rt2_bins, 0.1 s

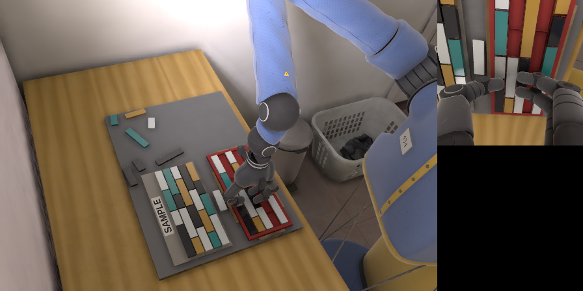R 550 3 42, 0 -1 -100, -92 -38 0, 20, tips 0 -22 159, 15 21 160, -15 21 160. Base. Camera 742 637 1033, -9 -64 -76, -100 3 9

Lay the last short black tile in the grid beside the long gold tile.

0 139 123 130 128 127 131 220 128 128 128 128 128 128 128 128 128 128 128 128
